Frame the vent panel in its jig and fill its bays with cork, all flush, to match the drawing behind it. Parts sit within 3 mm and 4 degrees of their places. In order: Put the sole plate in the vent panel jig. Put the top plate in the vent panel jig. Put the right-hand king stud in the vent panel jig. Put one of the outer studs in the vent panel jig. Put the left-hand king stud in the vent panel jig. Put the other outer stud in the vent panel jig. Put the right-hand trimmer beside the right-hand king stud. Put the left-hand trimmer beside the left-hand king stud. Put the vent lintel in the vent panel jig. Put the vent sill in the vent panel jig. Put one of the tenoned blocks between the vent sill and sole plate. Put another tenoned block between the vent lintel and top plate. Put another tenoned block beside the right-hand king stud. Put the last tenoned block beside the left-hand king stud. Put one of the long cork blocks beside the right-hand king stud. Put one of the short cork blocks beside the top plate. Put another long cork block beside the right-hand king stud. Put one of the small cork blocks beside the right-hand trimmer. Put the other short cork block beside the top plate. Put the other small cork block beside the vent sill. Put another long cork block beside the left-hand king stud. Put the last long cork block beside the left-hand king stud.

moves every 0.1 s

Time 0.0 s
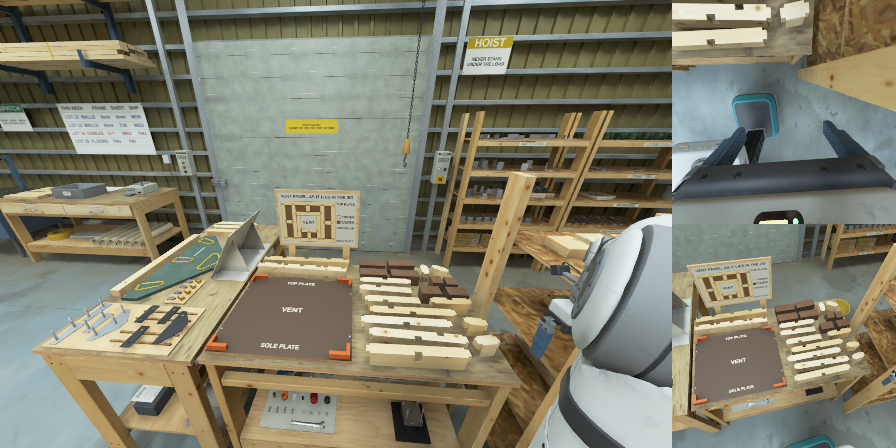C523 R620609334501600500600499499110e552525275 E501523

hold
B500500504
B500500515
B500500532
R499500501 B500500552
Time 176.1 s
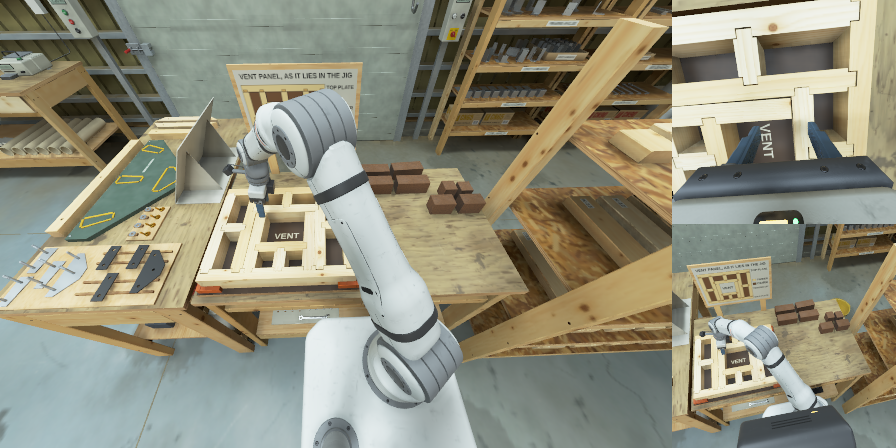C552 R436648386488599500496500600067e492542324 E498552

R552501527500500498500
R552502526500500498500
R553502526501500498500
R553501527501500498500
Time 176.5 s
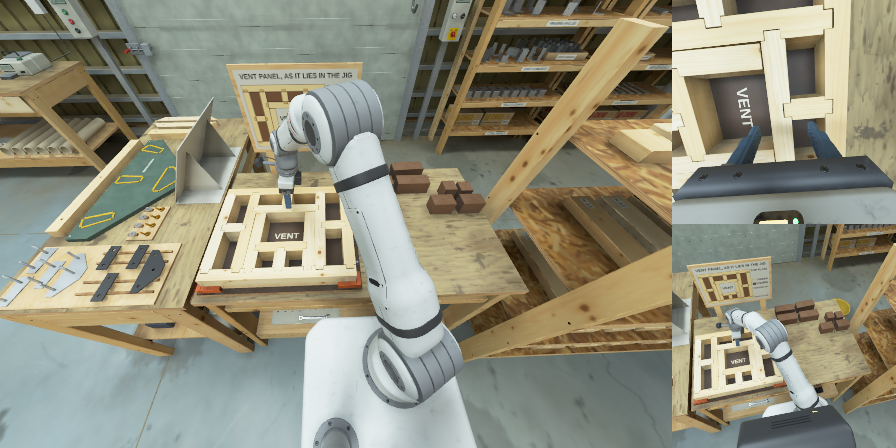C552 R457648397490600500496500600067e501541329 E498552

R553501527500500498500
R552502527500500498500
R553502526500500498500
R553501526500500498500
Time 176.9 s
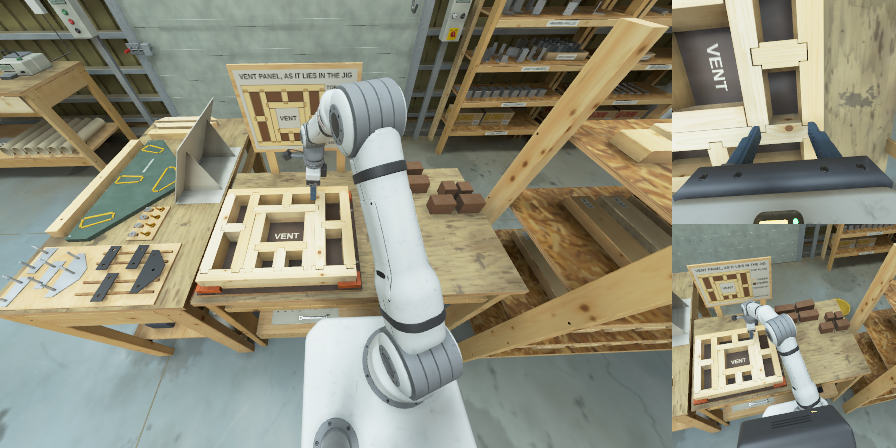C552 R476649407492600500495500600067e510542335 E498552

R552501526500500498500
R552502527501500498500
R552502526501500497500
R553501527
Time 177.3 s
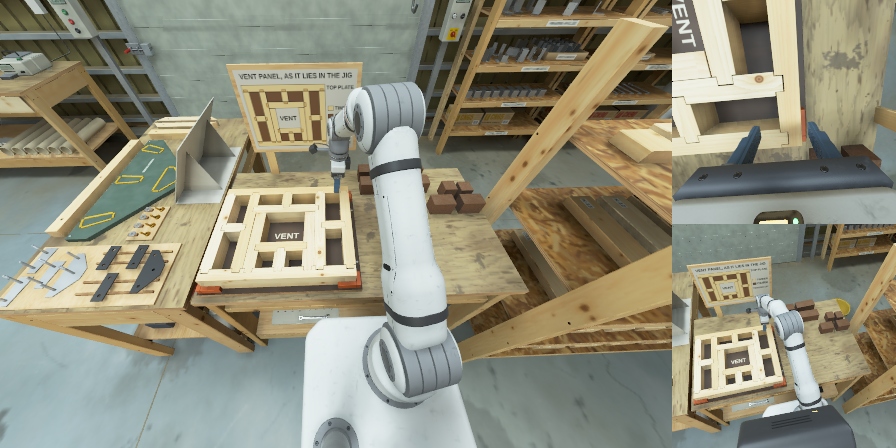C552 R499650420495600500495499600067e519545341 E498552

R552501527500500498500
R553502527500500498500
R553502526
R552502526501500498500
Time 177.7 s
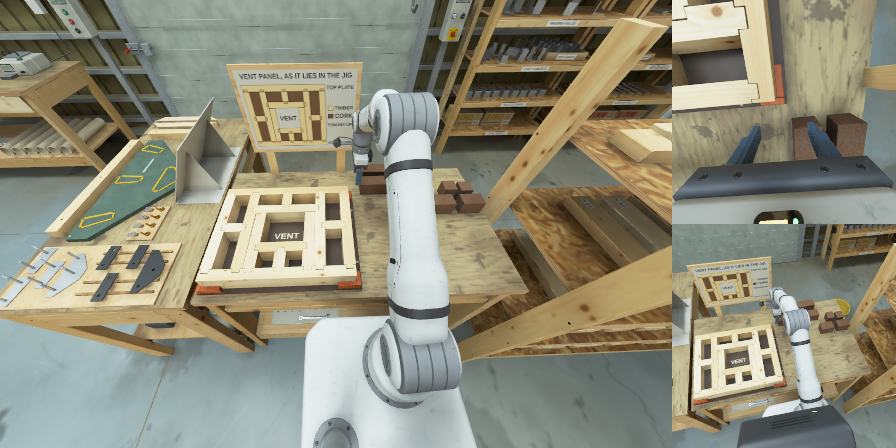C552 R518650429497600500495500600067e529551347 E498552

R551504525
R544509522500500498500
R536514518
R521516511
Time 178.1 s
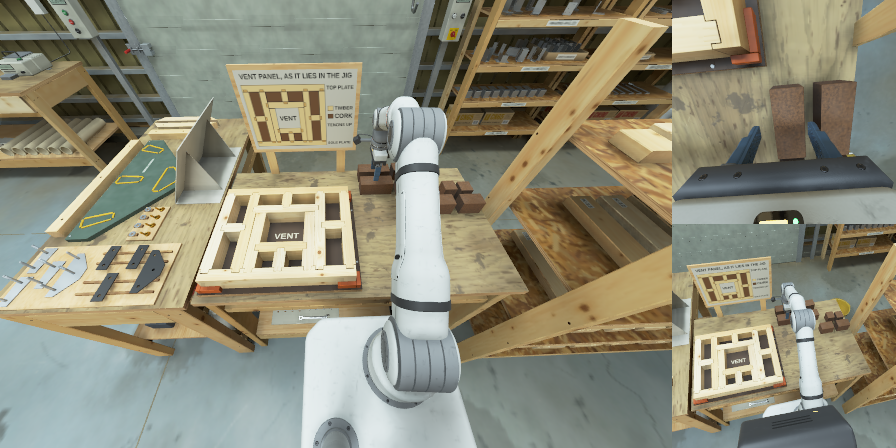C552 R539654440499600500495500600067e537561354 E498552

R509513505
R502507501
hold
hold
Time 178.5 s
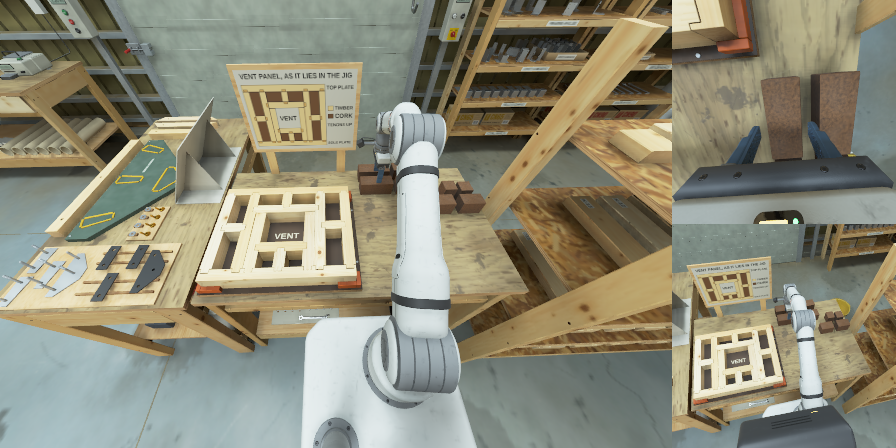C552 R541657441500600500495500600067e538563356 E498552

hold
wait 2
R500508500
R500516500500499499500
R500521500
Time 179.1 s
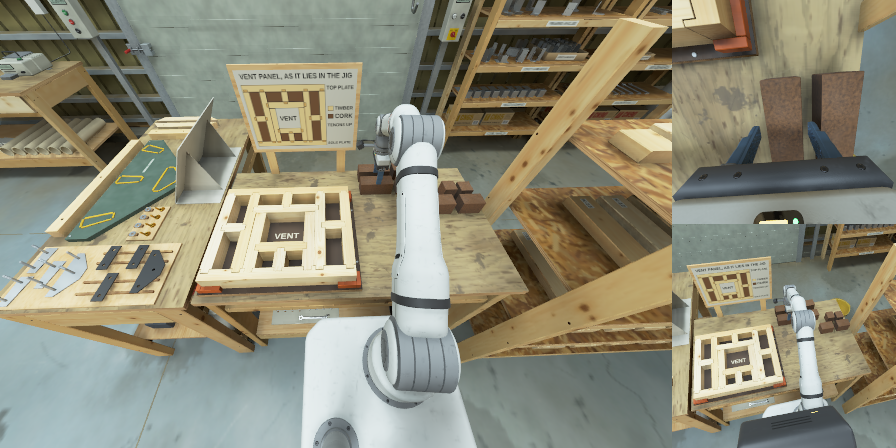C552 R541660441500600500495500600067e538565356 E498552

R500517500
R500511499
hold
R500500500
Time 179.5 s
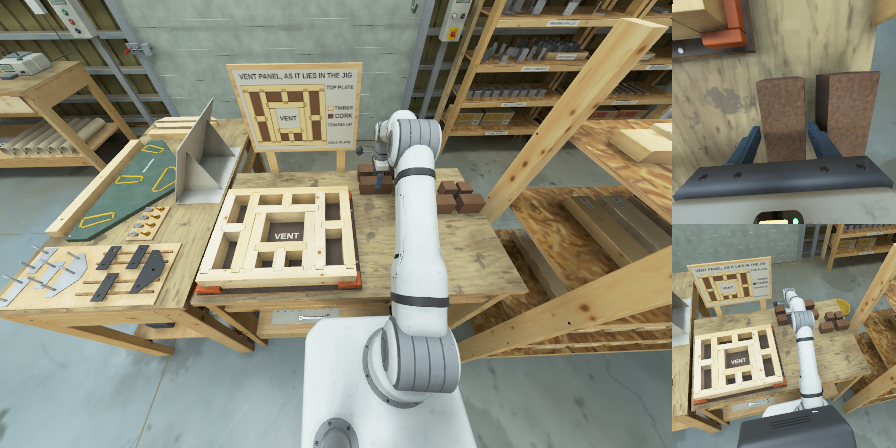C552 R541666441501600500494500600067e538567357 E498552

R500499500501500500478
hold
hold
hold
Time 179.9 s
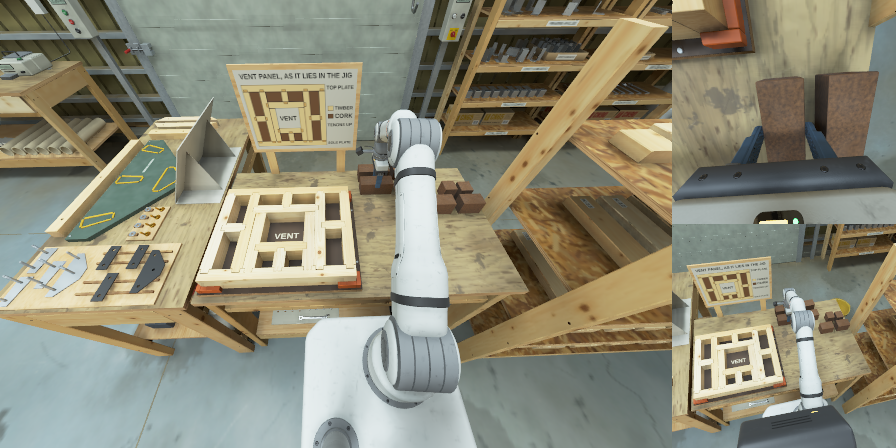C552 R541665442501600501494499600057e538566357 E498552

hold
hold
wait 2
R500493500
R500484500
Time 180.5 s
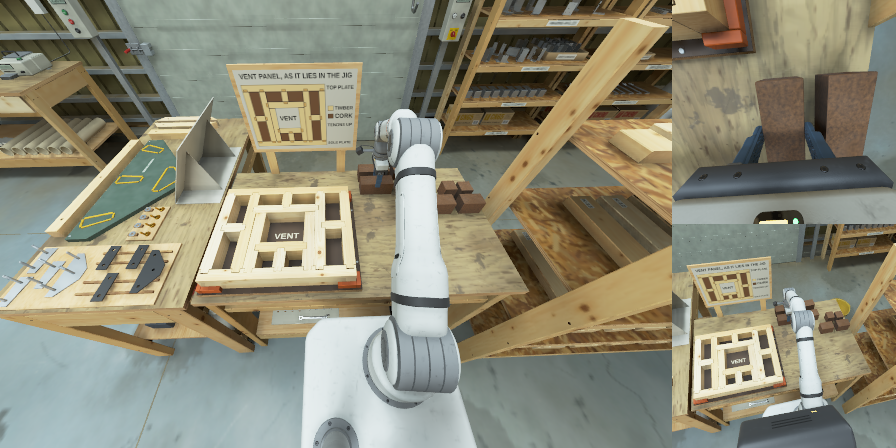C552 R541664441501600501494499600056e538566357 E498552

R500468500
R499456499500501500500
R496448497500504500500
R490449492499509500500
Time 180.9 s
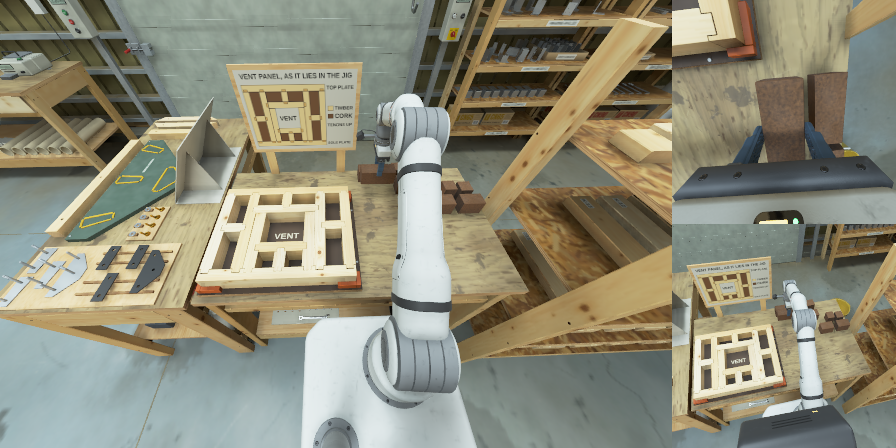C552 R540647441501600501498499600056e538559353 E498552

R479461481499520500500
R468475471500530500500
R461488465500535500500
R460495465500537501500
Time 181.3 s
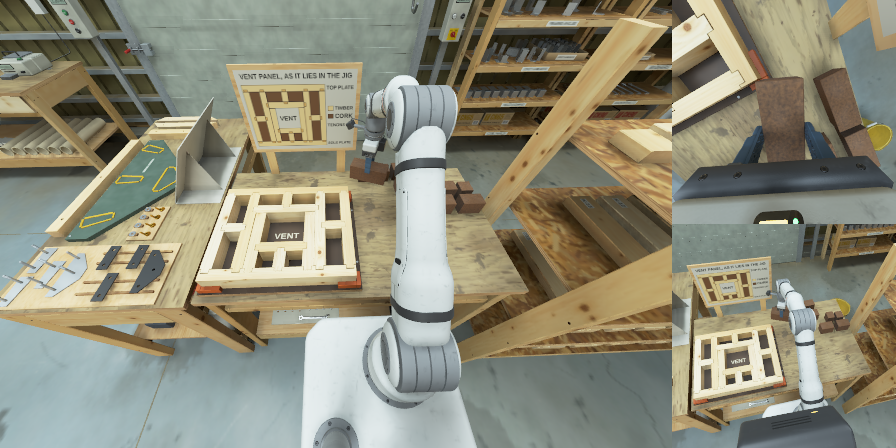C552 R527637429501600501538499592056e532546344 E498552

R461499465499537501500
R461499465499537501500
R460499464500537500500
R461500464500537500500
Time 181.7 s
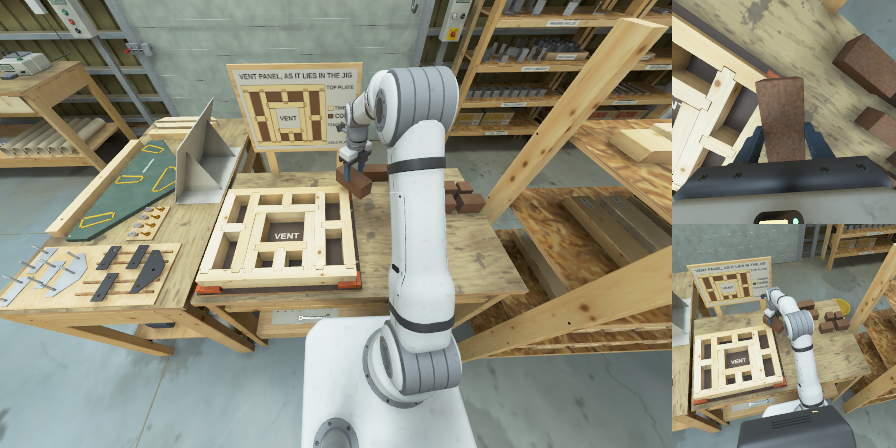C552 R514637417500600501575499566056e526538334 E498552

R461500464499537500500
R462501466499536501500
R466504470500532500500
R472507475500527500500
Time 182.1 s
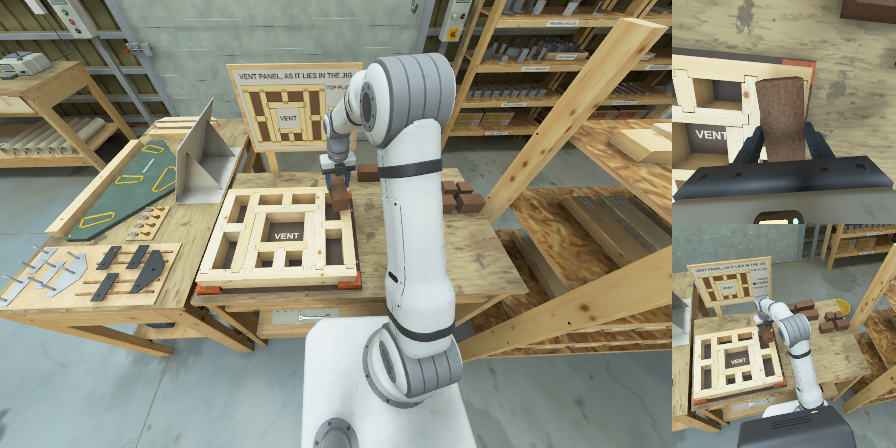C552 R497639401501600501598499518056e519532326 E498552

R482510484500517500500
R492509492499509501500
R498506497
R500502499
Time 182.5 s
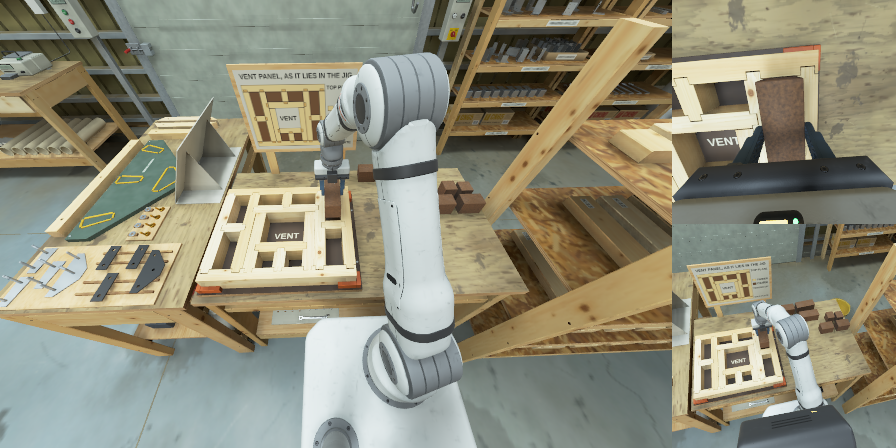C552 R494642398500600500600500505056e517532325 E498552

hold
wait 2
R500504500
R500508500
R500510500
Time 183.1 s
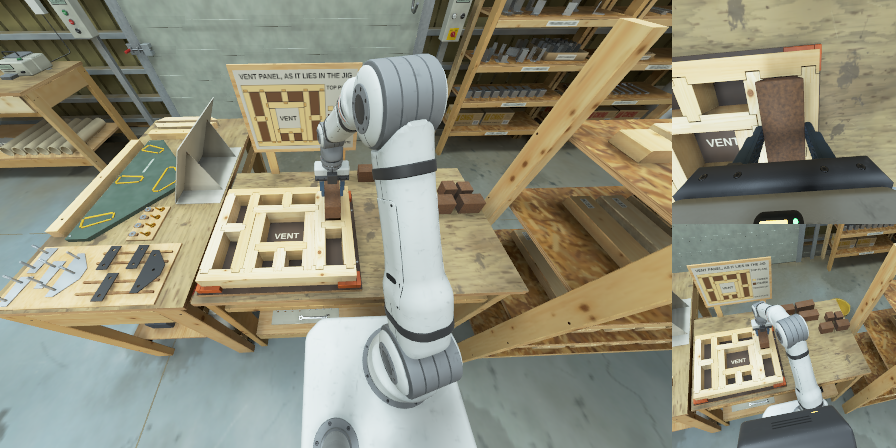C552 R494644398500600500600500506056e517532326 E498552

R500509500501501499500
R500508500
R500506500500500500500
R500503500
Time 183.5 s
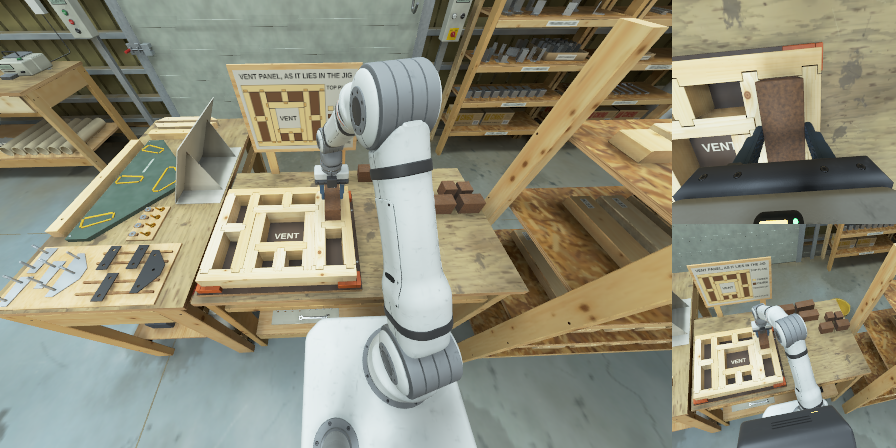C552 R494647398501600500600499505056e516534327 E498552

hold
hold
hold
hold
R500507500
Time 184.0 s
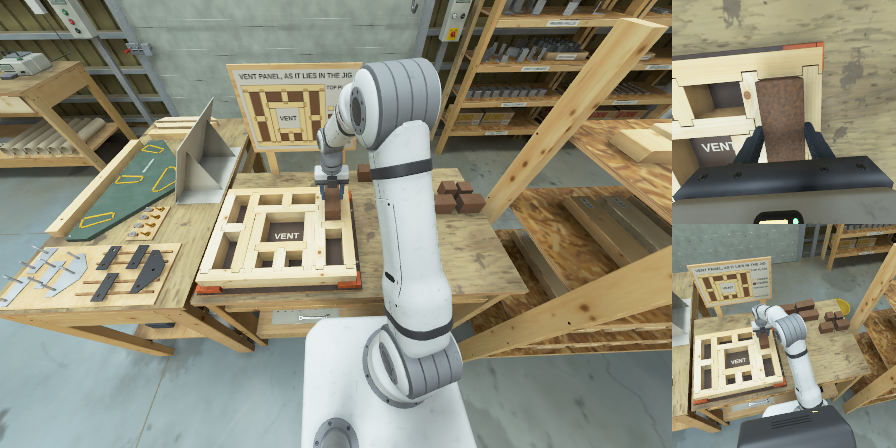C552 R494647398500600500600500505056e516534327 E498552

R500515500
R500521500
R501520500
R501516499
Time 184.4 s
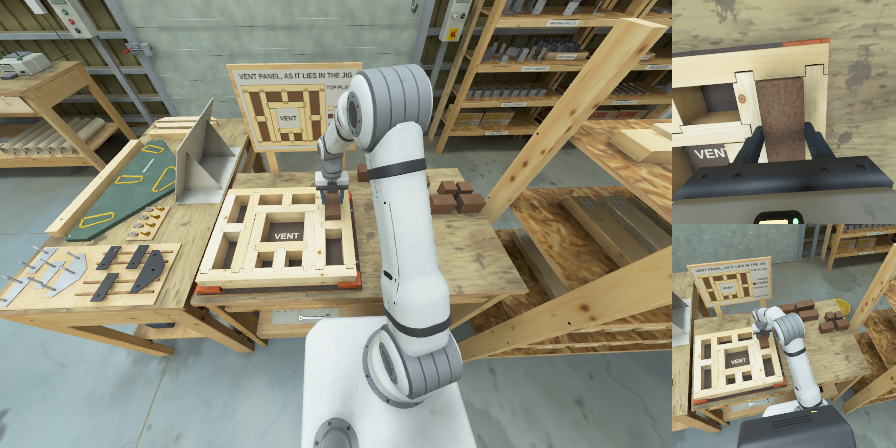C552 R494654398500600500600500505056e515537330 E498552

R500513499500500500511
hold
R500502500
hold
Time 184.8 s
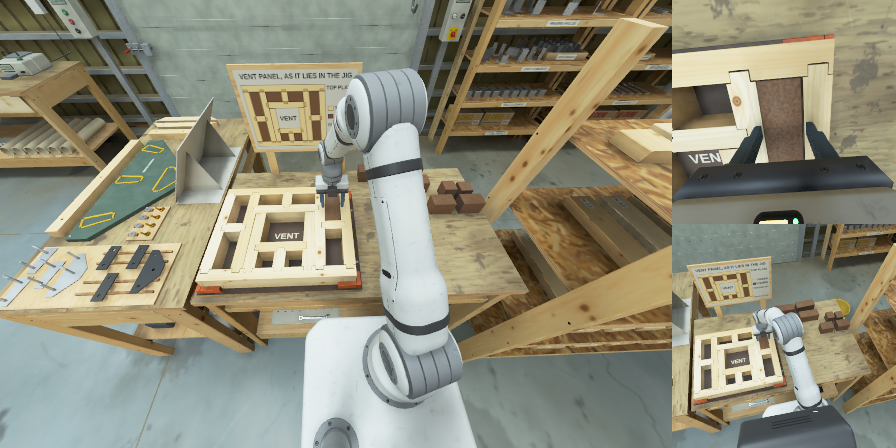C552 R494658398500600500600500505062e515538332 E498552

hold
hold
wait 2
R502493500500499500500
R507486501500497500500
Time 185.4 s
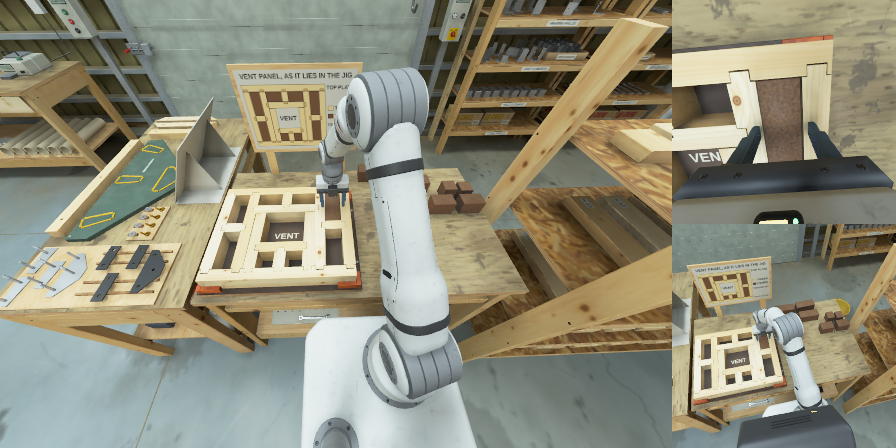C552 R494656398500600500600500506067e515538331 E498552

R521482502500492500500
R537484504500486500500
R548490505500481500500
R551495506500480500500
